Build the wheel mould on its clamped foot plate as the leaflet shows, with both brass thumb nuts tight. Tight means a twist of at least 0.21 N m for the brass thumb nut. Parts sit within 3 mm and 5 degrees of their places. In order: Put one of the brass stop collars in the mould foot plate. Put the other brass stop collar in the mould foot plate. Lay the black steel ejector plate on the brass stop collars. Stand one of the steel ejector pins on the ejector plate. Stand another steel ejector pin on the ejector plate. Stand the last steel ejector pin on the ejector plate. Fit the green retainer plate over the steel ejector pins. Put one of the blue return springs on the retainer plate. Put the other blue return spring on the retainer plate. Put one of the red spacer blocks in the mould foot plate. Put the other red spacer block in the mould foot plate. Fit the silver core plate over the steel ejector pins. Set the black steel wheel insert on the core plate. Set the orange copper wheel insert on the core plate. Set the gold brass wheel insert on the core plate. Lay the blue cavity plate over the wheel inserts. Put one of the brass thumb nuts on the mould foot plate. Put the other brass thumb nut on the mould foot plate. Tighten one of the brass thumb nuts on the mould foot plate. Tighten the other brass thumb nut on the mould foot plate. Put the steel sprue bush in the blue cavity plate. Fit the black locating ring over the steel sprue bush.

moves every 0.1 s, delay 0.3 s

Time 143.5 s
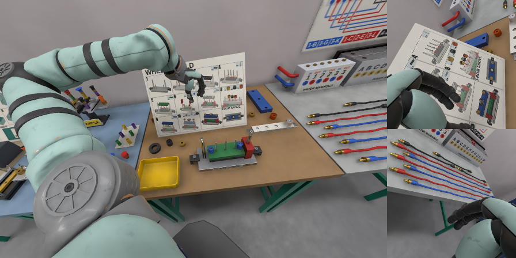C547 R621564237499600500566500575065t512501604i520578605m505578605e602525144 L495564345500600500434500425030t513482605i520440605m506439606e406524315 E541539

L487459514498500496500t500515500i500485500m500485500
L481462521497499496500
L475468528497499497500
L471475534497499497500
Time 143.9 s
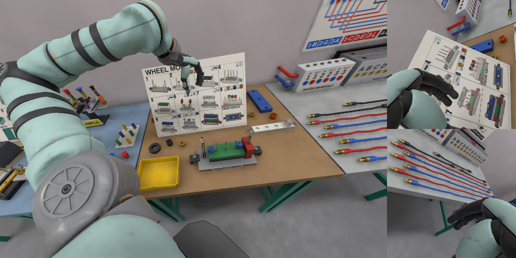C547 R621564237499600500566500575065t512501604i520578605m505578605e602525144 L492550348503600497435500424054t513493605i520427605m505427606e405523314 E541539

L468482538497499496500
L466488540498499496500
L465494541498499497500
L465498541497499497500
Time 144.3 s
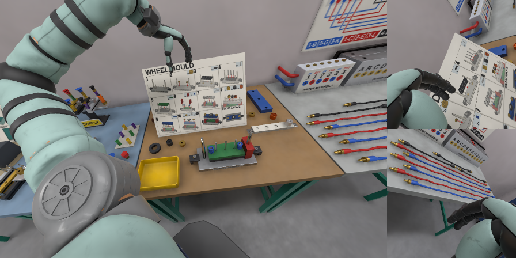C547 R621564237499600500566500575065t512501604i520578605m505578605e602525144 L482537361509599491436499424068t512501605i520420605m505420606e404523313 E541539

L466501540498499497500
L466505540498498496500
L467511539498498497500
L470518536498499497500
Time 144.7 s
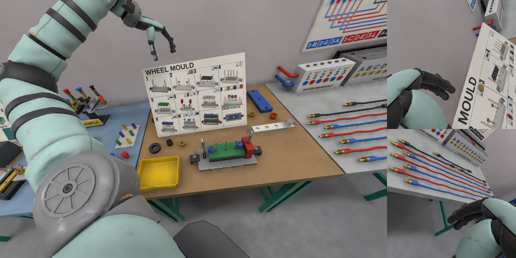C547 R621564237500600500566500575065t512501604i520578605m505578605e603525144 L468535377514598487436499423068t512501605i520420605m505420606e405523314 E541539

L473523532498499497500
L477530527498498498500
L482535522498499498500e517507514
L486538516498499497500e512513512
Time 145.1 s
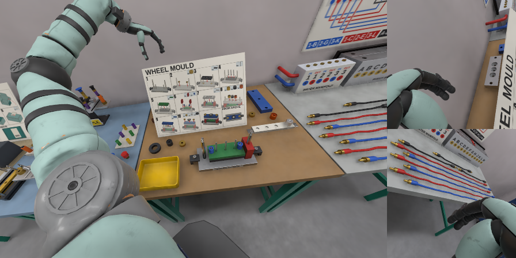C547 R621564237500600500566500575065t512501604i520578605m505578605e603525144 L453541396522596482437500422068t512501605i520420605m505420606e413525322 E541539

L490540511499499497500e505524512
L492546507498499497500e501530509
L495550504497499497500e499531505
L497551501497499497500e499530504
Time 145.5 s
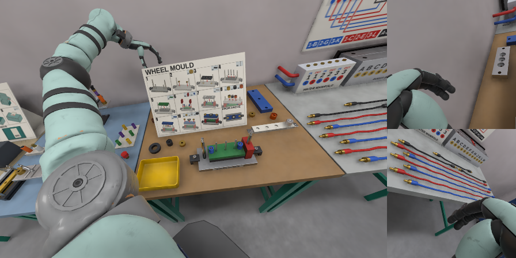C547 R621564237500600500566500575065t512501604i520578605m505578605e602525144 L446555405526594479438500422068t512501605i520420605m505420606e418528326 E541539

L498552499497499497500e499531502
L499545499498499497500e501531502
L499535499499499498500e503525503
L500522498499499499500e502516501
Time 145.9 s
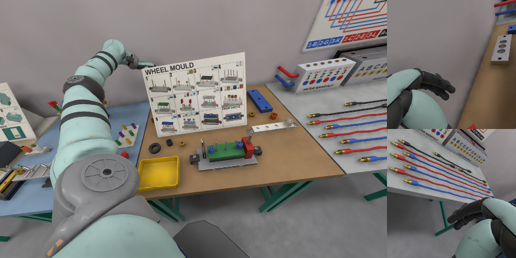C547 R621564237500600500566500575065t512501604i520578605m505578605e603525144 L444577407531592476439500421068t512501605i520420605m505420606e417541328 E541539

hold
hold
hold
hold
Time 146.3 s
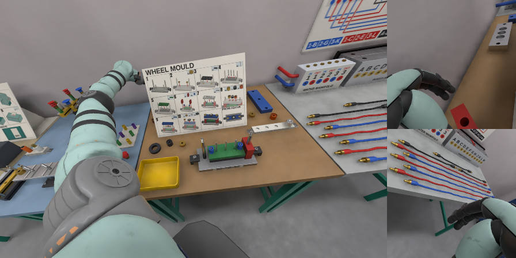C547 R621564237500600500566500575065t512501604i520578605m505578605e603525144 L444593408535590474440500420068t512501605i520420605m505420606e418552329 E541539

hold
hold
L502498497
hold
hold
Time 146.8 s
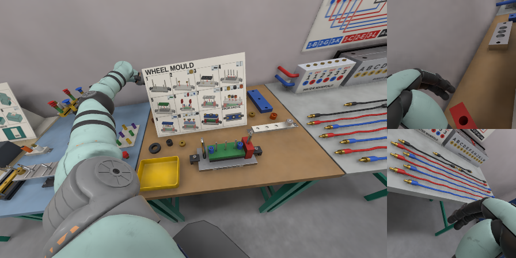C547 R621564237500600500566500575065t512501604i520578605m505578605e603525144 L444593408535590474440500420068t512501605i520420605m505420606e417552329 E541539

hold
L500506499
L500513500
L500513499
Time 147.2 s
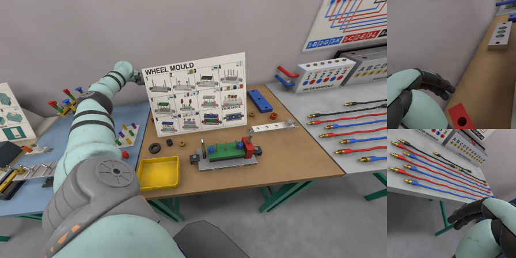C547 R621564237500600500566500575065t512501604i520578605m505578605e603525144 L444593407535590474440500420068t512501605i520420605m505420606e417551329 E541539

L500510499e504512502
L500505498500500500500
hold
hold
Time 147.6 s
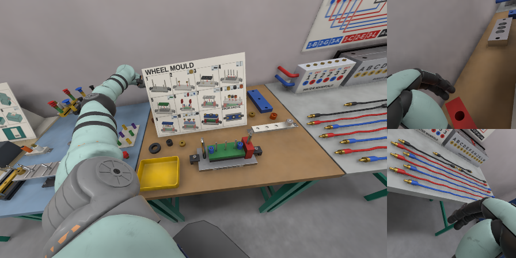C547 R621564237500600500566500575065t512501604i520578605m505578605e603525144 L444598407535590474440500420068t512501605i520420605m505420606e418554329 E541539

Lt500498500i500503500m500502500
L500498499t500496500i500506500m500504500
hold
Lt500496500i500506500m500505500
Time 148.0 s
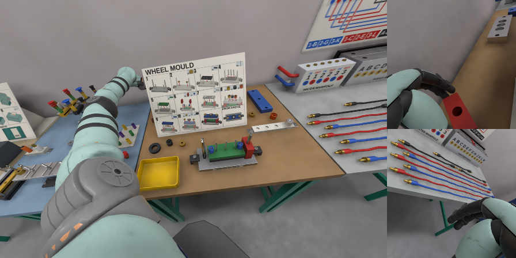C547 R621564237500600500566500575065t512501604i520578605m505578605e603525144 L445600407535590474440500420068t512501605i520420605m505420606e418556329 E541539

Lt500496500i500506500m500505500
Lt500496500i500506500m500505500
Lt500496500i500502500m500505500
Lt500501500i499500500m500505500
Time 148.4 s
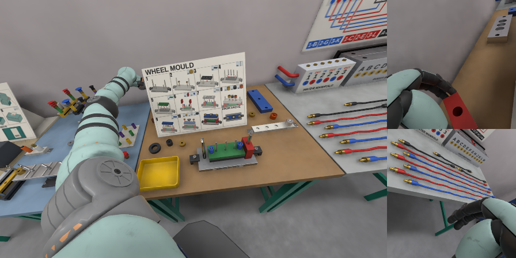C547 R621564237500600500566500575065t512501604i520578605m505578605e603525144 L444600408535590474440500420057t513496605i520428605m505426606e418556329 E541539

Lt500500499i499501500m500501499
Lt501483499i499509500m500507498
Lt502465494i499517498m500515496
Lt504456488i498522496m500520494
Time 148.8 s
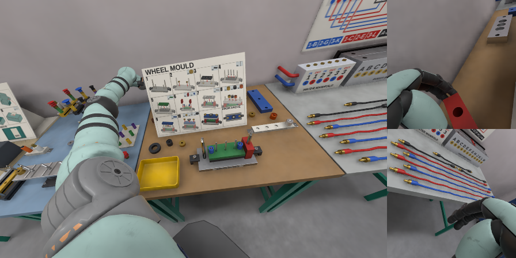C547 R621564237500600500566500575065t512501604i520578605m505578605e603525144 L444600408535590474440500420054t513496605i520429605m505429606e418556329 E541539

L500495498i498522496
L500481498501500501500t504456486i498524495m499522494
L501464498502500502500e494488497
L502451496502501503500e496486497
L504444495502501503500e498482497
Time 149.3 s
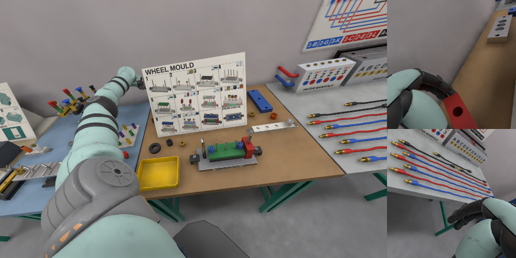C547 R621564237500600500566500575065t512501604i520578605m505578605e603525144 L444597407534590474440500420049t513492605i520430605m506430605e417555329 E541539

L506442494503501503500
L508443493503501503500
L510443491503500503500
L513445489503500503500
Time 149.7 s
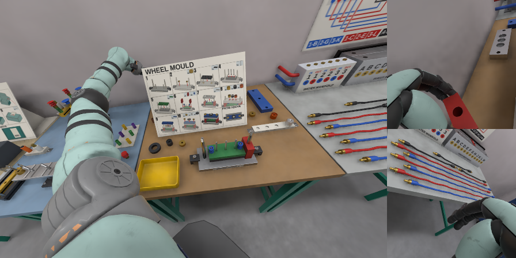C547 R621563237500600500566500575065t512501604i520578605m505578605e603525144 L445577406530592476439500421049t513492605i520430605m505430605e415548328 E541539

L515446487503501503500
L517447485503501503500
L520449484503501503500
L523451482502501503500
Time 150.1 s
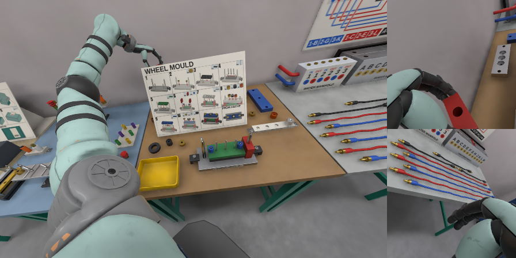C547 R620563237500600500566500575065t512501604i520578605m505578605e602525144 L450553403525595481439500421049t513492605i520430605m505430605e415538326 E541539

L526453479502501503500
L528458476503501503500
L528468473503501503500
L527479471503501503500
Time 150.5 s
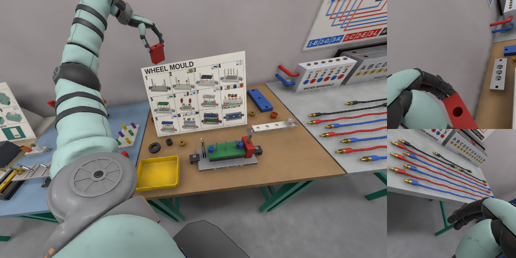C547 R620563237500600500566500575065t512501604i520578605m505578605e602525144 L459532396519597484438499422049t513492605i520430605m505430605e420531328 E541539

L527492468502501502500
L527505465502501502500
L525518464502501502500
L522527463502501502500e475494481
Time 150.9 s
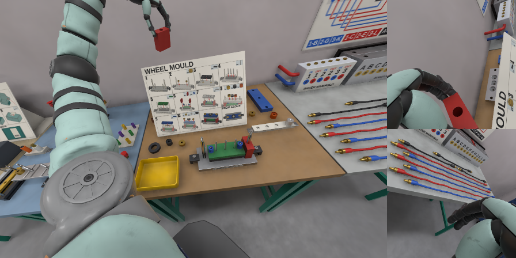C547 R620563237500600500566500575065t512501604i520578605m505578605e602525144 L471520385514598489437500422049t513492605i520430605m505430605e422527328 E541539

L520534464502501503500
L518538465502502503500
L517541467502502503500
L517542468502501503500
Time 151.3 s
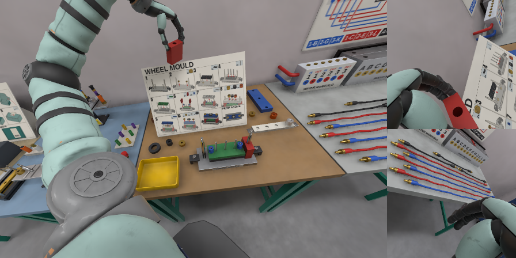C547 R621564237500600500566500575065t512501604i520578605m505578605e602525144 L482531370509599493436500423049t513492605i520430605m505430605e412526321 E541539

L517541468502501503500
L516540468502501503500
L513534473501501502500t503457486
L510524479501501501500
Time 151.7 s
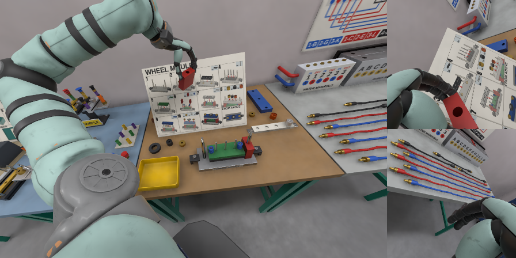C547 R621564237499600500566500575065t512501604i520578605m505578605e602525144 L491552354503600498435500424049t513492605i520430605m505430605e406521313 E541539

L505512488
hold
hold
hold
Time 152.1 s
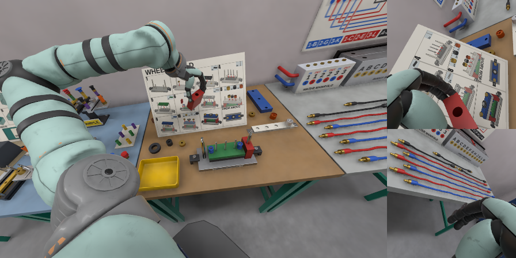C547 R621564237499600500566500575065t512501604i520578605m505578605e602525144 L496563346500600500435500424049t513492605i520430605m505430605e406523314 E541539

hold
hold
L498499500
hold
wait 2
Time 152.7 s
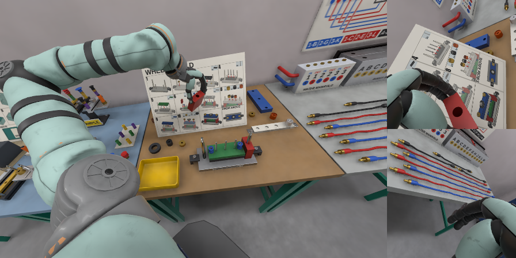C547 R621564237499600500566500575065t512501604i520578605m505578605e602525144 L496563345500600500435500424049t513492605i520430605m505430605e406523315 E541539

B500499501
B501497507
B502494515
B503491523
L501498498500500501500 B503487530
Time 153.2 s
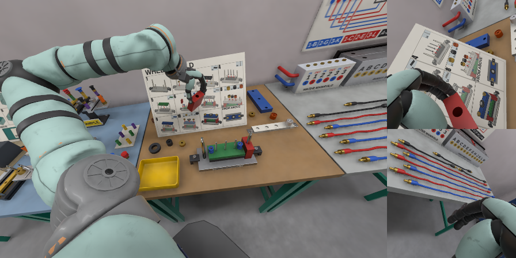C547 R621564237500600500566500575065t512501604i520578605m505578605e603525144 L495564346501600500435500424049t513492605i520430605m505430605e406523314 E541539

B504484537
B506481544
B507478551
B508476557
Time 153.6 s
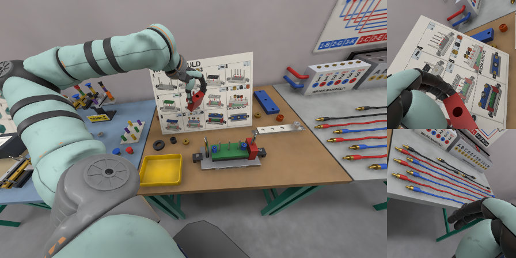C547 R621564237500600500566500575065t512501604i520578605m505578605e603525144 L496564346500600499435499424049t513492605i520430605m505430605e407523314 E541539

B508474563
B509472568
B510470571
B511469575
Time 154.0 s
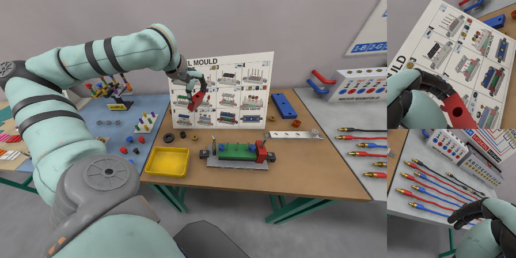C547 R621564237500600500566500575065t512501604i520578605m505578605e606525147 L496564346500600499435499424049t513492605i520430605m505430605e405523312 E541539

B511468578
B511467580
Lt502457486i499524495 B511466581
B512466581
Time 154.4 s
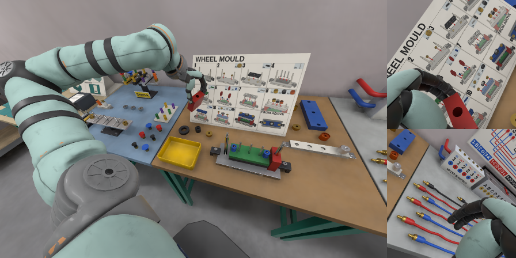C547 R621564237500600500566500575065t512501604i520578605m505578605e603525145 L496564346500600499435499424049t513492605i520430605m505430605e407523315 E541539

L499498499 B512466581
B511466580
B511467579
B511468576
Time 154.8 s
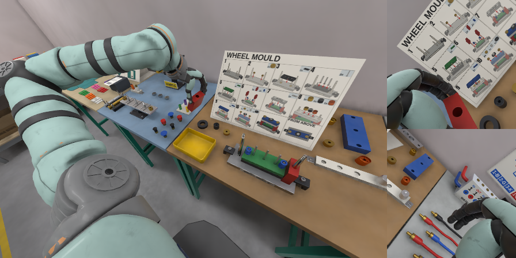C547 R621564237500600500566500575065t512501604i520578605m505578605e606525148 L496564346500600500435500424049t511492605i521431605m505430605e405523312 E541539

B510470573
B510471569
Lt506457486 B509473564
B508476559
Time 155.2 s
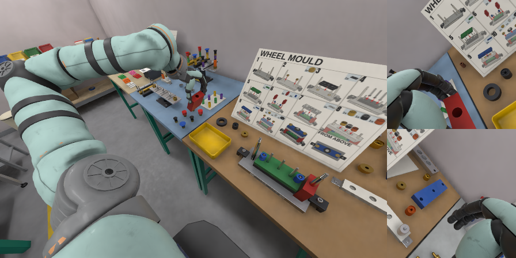C547 R621564237499600500566500575065t512501604i520578605m505578605e606525147 L496564346500600499435499424049t510492605i521431605m506430605e405523312 E541539

B507478553
B506480547
B505483540
B504486533
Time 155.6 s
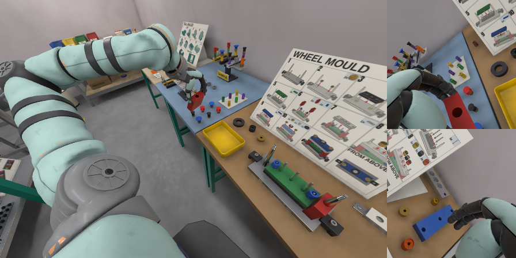C547 R621564237499600500566500575065t512501604i520578605m505578605e602525145 L495564346500600499435499424049t511492605i521431605m506430605e406523315 E541539

Lt506457486i497524495m499522494 B503489526
B502492518
B501496510
hold
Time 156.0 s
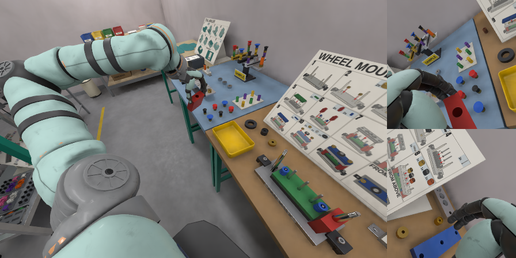C547 R621564237499600500566500575065t512501604i520578605m505578605e602525144 L495564346500600499435499424049t511492605i521431605m506430605e406523315 E541539

hold
hold
hold
hold
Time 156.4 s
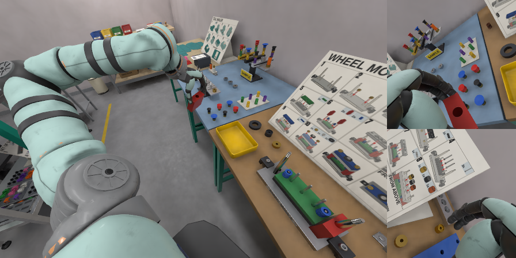C547 R621564237499600500566500575065t512501604i520578605m505578605e602525144 L495564346500600499435499424049t513493605i520431605m505431605e406523315 E541539

E495500
E474500
E443500
E411500
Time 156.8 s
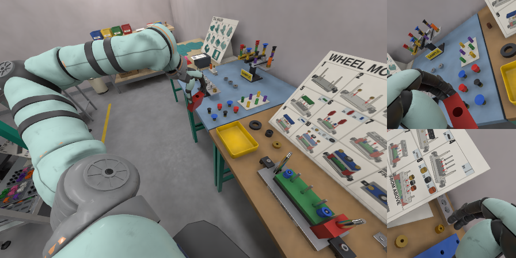C547 R621564237499600500566500576065t512501604i520578605m505578605e602525144 L495564346500600499435499424049t513493605i520431605m505431605e406523315 E541539

E389500
E384500
E398500
E428500
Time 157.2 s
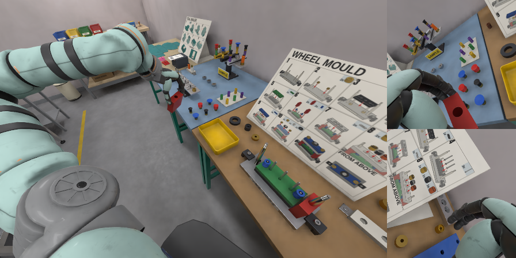C548 R616563260499600500549500587065t512501604i520578605m505578605e617525166 L472563342500600499451499413049t513493605i520431605m505431605e391523294 E530539

hold
hold
hold
hold
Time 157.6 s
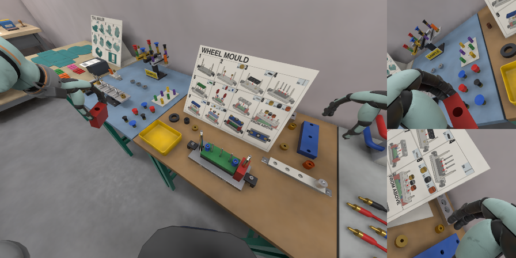C550 R588563309499600500505500600065t512501604i520578605m505578605e631524225 L422562316500600499496499400049t513493605i520431605m505431605e372522237 E503539

hold
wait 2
L515497498500503498500
L531496498500506495500
L542496499500508493500
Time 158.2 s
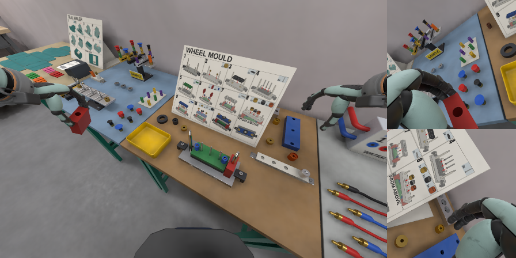C550 R585563312499600500501500600065t512501604i520578605m505578605e631524229 L419562314500600499499499400049t513493605i520431605m505431605e371522233 E501539

L548495499499509491500
L550495498499510491500
L550495498499510491500
L551495498499509491500
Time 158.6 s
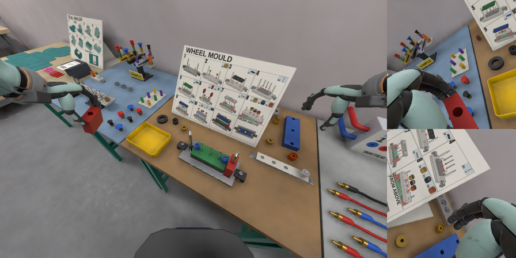C550 R585563312499600500501500600065t512501604i520578605m505578605e631524230 L434561314508600499489499401049t513493605i520431605m505431605e371531246 E501539

L551495498498509492500
L550495498498510492500
L550496499498510491500
L550497499497510491500
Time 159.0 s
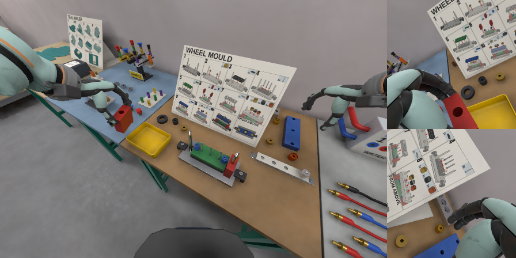C550 R585563312499600500501500600065t512501604i520578605m505578605e631524229 L454560313519598495477500403049t513493605i520431605m505431605e375537261 E501539

L549498499497510491500
L548499499497509491500
L544501499497508492500
L531505499498506494500
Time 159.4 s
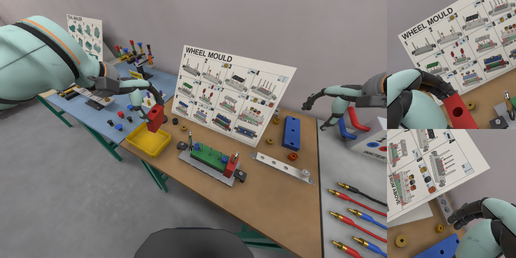C550 R585563312499600500501500600065t512501604i520578605m505578605e631524229 L480559313530594486460499408049t513493605i520431605m505431605e390544281 E501539

L517508499499504496500e513518509
L506505499
hold
hold
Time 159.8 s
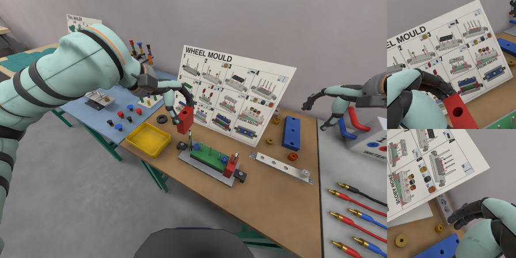C550 R585563312499600500501500600065t512501604i520578605m505578605e631524229 L495560312536591479451499413049t513493605i520431605m505431605e399548289 E501539

hold
hold
hold
hold
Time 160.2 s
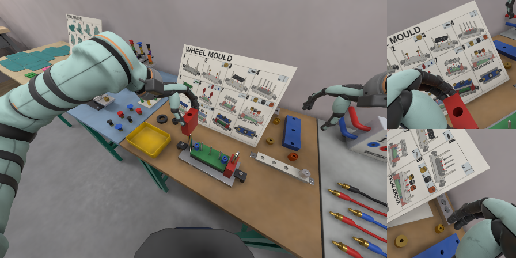C550 R585562312499600500501500600065t512501604i520578605m505578605e631524229 L498562312538590478450500414049t513493605i520431605m505431605e401551289 E501539

L498499499
hold
L499498499
hold
hold
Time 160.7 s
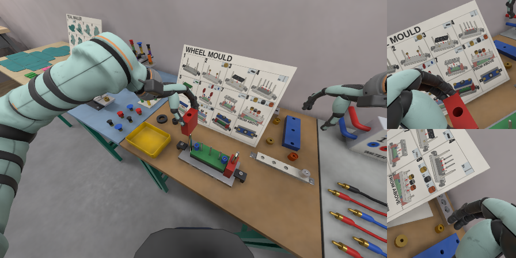C550 R585563312499600500501500600065t512501604i520578605m505578605e631524229 L497562312538590478450500414049t513493605i520431605m505431605e401551289 E501539

L499502499
L499506499500500501500
L499507499t503457486m500521495
L499507499
L499510499
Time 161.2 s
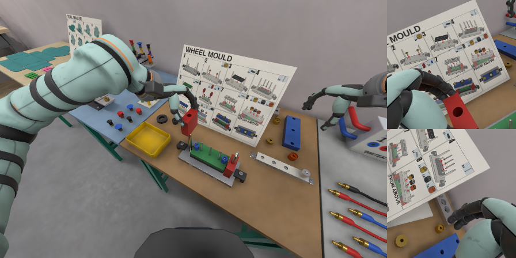C550 R585563312499600500501500600065t512501604i520578605m505578605e631524229 L497564312537590478450500414049t513493605i520431605m505431605e401552289 E501539

L499514499
L499518499
L499520499
L500522499
